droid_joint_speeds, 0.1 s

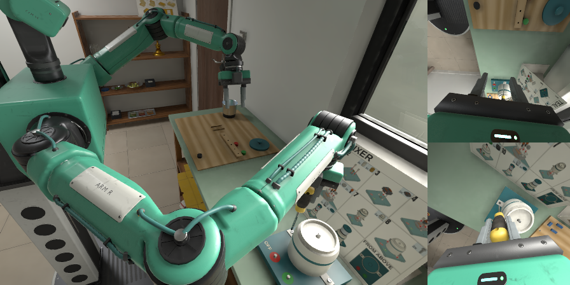R joints 95 58 -85 81 91 -97 -20, 656 -452 209, 4 3 -100, 68 -74 1, 32. L joints 122 11 -114 77 140 -67 134, 620 -68 311, -5 -36 -93, 99 -15 1, 50. Torso joints 599. Base. Camera 275 -729 647, 30 76 -57, 94 -35 3

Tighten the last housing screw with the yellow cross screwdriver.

[0.05, 0.38, -0.02, 0.50, 0.12, -0.02, -0.70, 1.00, -0.02, 0.00, -0.01, 0.01, -0.01, 0.02, 0.00, 0.54, 0.014, 0.000, 0.000, 0.00]
